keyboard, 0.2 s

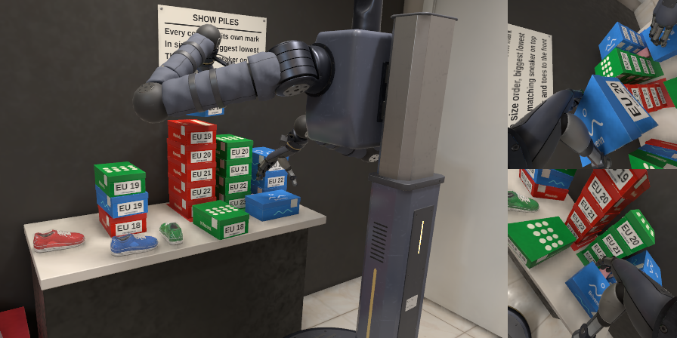R 89 362 1329, 8 100 4, -80 3 60, 96, tips 15 -25 115, 21 118 117, 4 119 117, -12 120 113, -28 115 94. L -187 91 1330, -55 82 15, -40 -10 -91, 96, tips 14 18 120, 21 -109 121, 4 -106 125, -12 -105 121, -28 -103 103. Base. Camera 508, 1 23 97, 100 -4 0

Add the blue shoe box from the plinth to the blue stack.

R> x1 L> d34 r7 w34 e5
